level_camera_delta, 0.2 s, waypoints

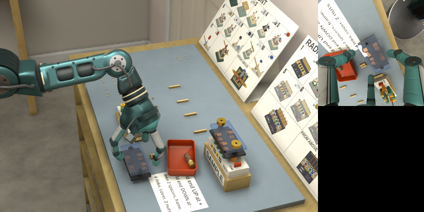R -31 824 895, 0 100 1, -75 0 67, 88, tips 0 -52 153, 45 26 153, -45 26 153. Base. Camera 1737, 1 61 80, 100 -2 0

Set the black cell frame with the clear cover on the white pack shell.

R499508500499500500501t500500500i500500500m500500500 B500500500
